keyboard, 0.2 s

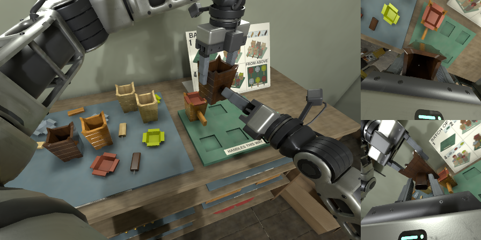R 128 244 328, -51 1 86, 70 58 41, 40. L 93 223 392, 0 100 0, 86 0 50, 71. Base. Head 26 45. Camera 1339, 0 71 71, 100 0 0

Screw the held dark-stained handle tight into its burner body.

R> i13 q1 l22 L> x10
